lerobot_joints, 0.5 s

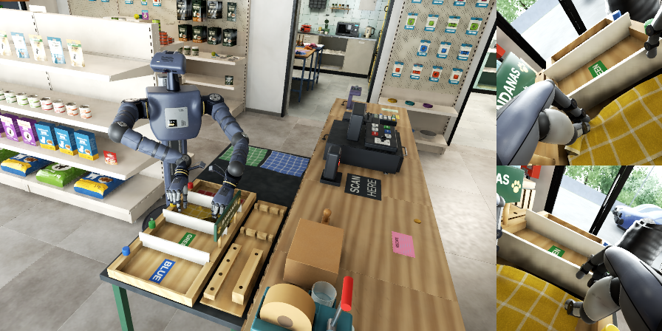R joints 93 14 -116 90 33 -82 133, 660 -62 75, 44 3 -90, 75 -56 35, 23, tips 15 20 125, 16 73 126, 6 44 74, -10 40 66, -21 39 59. L joints 70 14 -58 45 77 -52 -19, 748 66 68, 4 -17 -98, -77 62 -14, 0, tips 16 -39 125, 22 -50 126, 7 -48 126, -10 -43 56, -22 -42 51. Torso joints 633. Base. Camera 1810 -199 929, -82 31 -49, 33 94 5
{"right_j1.pos": 92.8, "right_j2.pos": 14.2, "right_j3.pos": -115.9, "right_j4.pos": 90.1, "right_j5.pos": 33.1, "right_j6.pos": -82.1, "right_j7.pos": 133.2, "right_grip.pos": 24, "right_thumb_x.pos": 15.2, "right_thumb_y.pos": 20.4, "right_thumb_z.pos": 124.5, "right_index_x.pos": 15.5, "right_index_y.pos": 72.7, "right_index_z.pos": 125.8, "right_middle_x.pos": 6.4, "right_middle_y.pos": 43.8, "right_middle_z.pos": 74.2, "right_ring_x.pos": -9.6, "right_ring_y.pos": 40.1, "right_ring_z.pos": 65.6, "right_little_x.pos": -21.0, "right_little_y.pos": 39.3, "right_little_z.pos": 59.3, "left_j1.pos": 70.1, "left_j2.pos": 14.1, "left_j3.pos": -58.4, "left_j4.pos": 45.1, "left_j5.pos": 76.9, "left_j6.pos": -51.8, "left_j7.pos": -18.5, "left_grip.pos": 0, "left_thumb_x.pos": 16.4, "left_thumb_y.pos": -38.8, "left_thumb_z.pos": 125.0, "left_index_x.pos": 22.2, "left_index_y.pos": -49.7, "left_index_z.pos": 125.5, "left_middle_x.pos": 7.0, "left_middle_y.pos": -48.0, "left_middle_z.pos": 125.9, "left_ring_x.pos": -10.5, "left_ring_y.pos": -42.8, "left_ring_z.pos": 55.9, "left_little_x.pos": -21.9, "left_little_y.pos": -41.8, "left_little_z.pos": 51.1, "t1.pos": 633.4, "forward.pos": 0.0, "left.pos": 0.0, "turn_left.pos": 0.0}

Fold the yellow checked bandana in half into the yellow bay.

{"right_j1.pos": 93.8, "right_j2.pos": 15.0, "right_j3.pos": -118.3, "right_j4.pos": 91.9, "right_j5.pos": 31.5, "right_j6.pos": -77.0, "right_j7.pos": 125.4, "right_grip.pos": 26, "right_thumb_x.pos": 15.3, "right_thumb_y.pos": 18.9, "right_thumb_z.pos": 124.5, "right_index_x.pos": 15.4, "right_index_y.pos": 73.8, "right_index_z.pos": 125.7, "right_middle_x.pos": 6.3, "right_middle_y.pos": 43.8, "right_middle_z.pos": 73.6, "right_ring_x.pos": -9.7, "right_ring_y.pos": 40.1, "right_ring_z.pos": 65.7, "right_little_x.pos": -20.4, "right_little_y.pos": 39.6, "right_little_z.pos": 59.4, "left_j1.pos": 70.1, "left_j2.pos": 14.1, "left_j3.pos": -58.4, "left_j4.pos": 45.1, "left_j5.pos": 76.9, "left_j6.pos": -51.8, "left_j7.pos": -18.6, "left_grip.pos": 0, "left_thumb_x.pos": 17.2, "left_thumb_y.pos": -62.7, "left_thumb_z.pos": 114.6, "left_index_x.pos": 19.9, "left_index_y.pos": -37.7, "left_index_z.pos": 120.5, "left_middle_x.pos": 4.6, "left_middle_y.pos": -36.0, "left_middle_z.pos": 118.7, "left_ring_x.pos": -10.6, "left_ring_y.pos": -42.4, "left_ring_z.pos": 56.2, "left_little_x.pos": -21.4, "left_little_y.pos": -41.5, "left_little_z.pos": 51.3, "t1.pos": 633.4, "forward.pos": 0.0, "left.pos": 0.0, "turn_left.pos": 0.0}
